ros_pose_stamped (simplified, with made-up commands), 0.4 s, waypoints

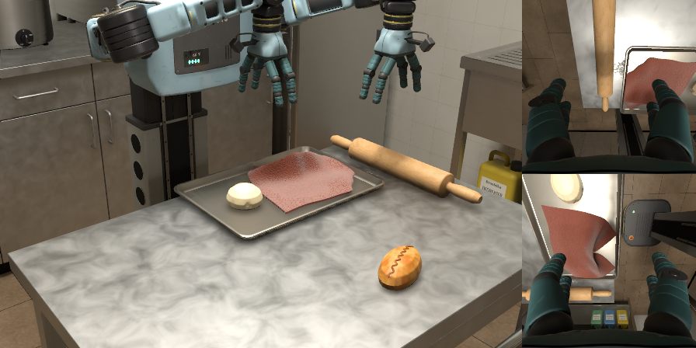R 370 -18 193, 1 0 -100, -100 1 -1, 112, tips 19 -66 131, 19 66 131, -19 66 131, -19 -66 131. L 543 187 201, 0 0 -100, 0 -100 0, 112, tips 19 66 131, 19 -66 131, -19 -66 131, -19 66 131. Camera 1348 -817 589, -71 57 -43, 62 78 0
right_pose: {position: {x: 0.3695, y: -0.0185, z: 0.1930}, orientation: {x: -0.704, y: 0.710, z: -0.002, w: 0.002}}
right_gripper: {position: 0.1117}
right_thumb: {thumb_x: 0.0186, thumb_y: -0.0661, thumb_z: 0.1313}
right_index: {index_x: 0.0186, index_y: 0.0660, index_z: 0.1314}
right_middle: {middle_x: -0.0186, middle_y: 0.0657, middle_z: 0.1309}
right_ring: {ring_x: -0.0186, ring_y: -0.0659, ring_z: 0.1310}
left_pose: {position: {x: 0.5432, y: 0.1871, z: 0.2013}, orientation: {x: 1.000, y: 0.001, z: -0.001, w: 0.000}}
left_gripper: {position: 0.1117}
left_thumb: {thumb_x: 0.0186, thumb_y: 0.0661, thumb_z: 0.1310}
left_index: {index_x: 0.0186, index_y: -0.0661, index_z: 0.1310}
left_middle: {middle_x: -0.0186, middle_y: -0.0661, middle_z: 0.1310}
left_ring: {ring_x: -0.0186, ring_y: 0.0661, ring_z: 0.1310}

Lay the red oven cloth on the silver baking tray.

finished: true
